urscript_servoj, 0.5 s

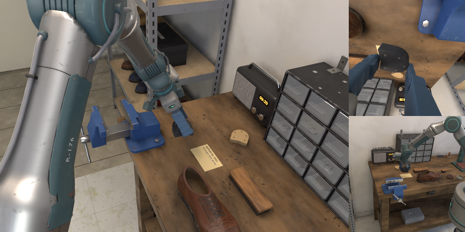R joints -7 37 99 -41 34 96, 669 -15 132, 31 -33 -89, 82 57 7, 62. Torso joints 252. Camera -23 -228 731, 73 26 -63, 36 -93 4
servoj([-0.1190, 0.6436, 1.7345, -0.7141, 0.5916, 1.6725])
rq_move(80)
set_torso([0.252])

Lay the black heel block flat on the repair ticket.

servoj([0.0154, 0.7778, 1.6955, -0.8407, 0.4990, 1.7527])
rq_move(106)
